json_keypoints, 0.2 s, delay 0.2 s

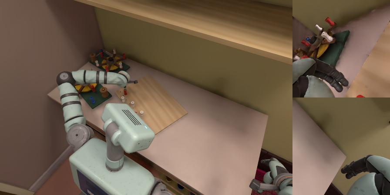R 324 -457 332, 0 0 -100, 100 0 0, 81, tips 13 -10 103, 18 89 104, 3 90 105. L 558 322 85, 0 0 -100, -63 -78 0, 31, tips 12 -18 104, 20 -61 105, 5 -62 105. Base. Camera 25 -220 919, 51 35 -79, 53 -84 -3
{"right": {"points": [324.6, -457.4, 451.6, 274.0, -456.9, 331.7, 374.6, -456.9, 331.4], "thumb": [12.6, -10.3, 103.3], "index": [17.8, 89.0, 104.3], "middle": [3.4, 89.6, 105.3]}, "left": {"points": [558.3, 321.2, 204.5, 542.3, 301.7, 84.4, 574.7, 341.5, 84.6], "thumb": [12.2, -17.6, 104.1], "index": [19.8, -61.3, 105.3], "middle": [5.4, -61.8, 105.5]}, "base": [0.0, 0.0, 0.000]}

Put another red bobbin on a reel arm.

{"right": {"points": [324.5, -457.2, 451.7, 273.9, -456.8, 331.8, 374.5, -456.9, 331.5]}, "left": {"points": [558.4, 321.1, 194.1, 542.4, 301.7, 74.0, 574.7, 341.4, 74.2], "thumb": [12.4, -17.5, 104.1]}}
